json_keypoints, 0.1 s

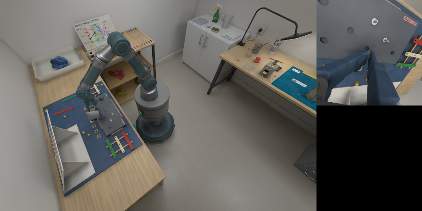R 490 51 904, 1 30 -95, 0 95 30, 4. Base. Camera 399 710 1778, -31 -47 -83, -82 58 -2
{"arm": {"points": [489.2, 15.2, 1018.1, 490.2, 40.1, 900.1, 490.2, 62.9, 907.4]}, "base": [0.0, 0.0, 0.000]}

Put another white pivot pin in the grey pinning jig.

{"arm": {"points": [480.4, 14.4, 1014.5, 481.0, 41.0, 897.0, 481.0, 60.0, 903.1]}, "base": [0.1, 0.0, 0.000]}
